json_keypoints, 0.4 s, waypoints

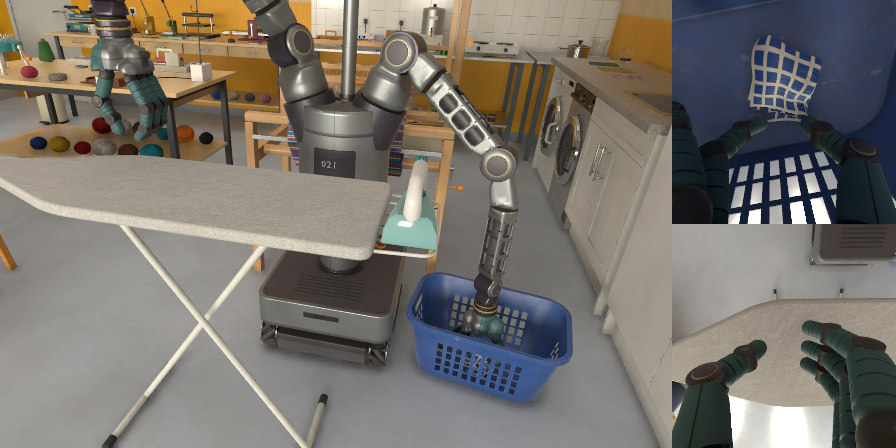R 561 -484 984, 0 1 -100, 0 100 1, 60, tips 0 -45 232, 37 42 235, 0 43 235, -37 43 235. L 208 612 65, 3 7 -100, 35 93 8, 57, tips 0 44 232, 37 -161 210, 0 -41 234, -37 -162 209. Camera 1642 345 1340, -87 -19 -46, -23 97 3
{"right": {"points": [561.3, -484.8, 1103.8, 560.8, -524.0, 983.6, 561.1, -444.4, 984.0], "thumb": [0.0, -45.4, 232.2], "index": [36.8, 42.4, 234.7], "middle": [0.0, 42.5, 234.6], "ring": [-36.8, 43.0, 234.6]}, "left": {"points": [204.3, 603.2, 184.6, 221.0, 647.4, 67.9, 194.0, 576.0, 62.1], "thumb": [0.0, 43.7, 231.9], "index": [36.8, -160.9, 209.7], "middle": [0.0, -41.2, 234.5], "ring": [-36.8, -161.5, 209.2]}}

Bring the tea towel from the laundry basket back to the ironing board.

{"right": {"points": [561.5, -484.9, 1103.7, 561.0, -524.0, 983.4, 561.3, -444.3, 983.9], "thumb": [0.0, -45.8, 232.3], "index": [36.9, 42.5, 234.6], "middle": [0.0, 42.6, 234.6], "ring": [-36.9, 42.6, 234.5]}, "left": {"points": [183.0, 605.4, 176.2, 203.6, 644.8, 58.2, 167.0, 576.2, 54.6], "thumb": [0.0, 43.9, 231.9], "index": [36.9, -165.0, 205.8], "middle": [0.0, -41.3, 234.7], "ring": [-36.9, -164.5, 206.2]}}
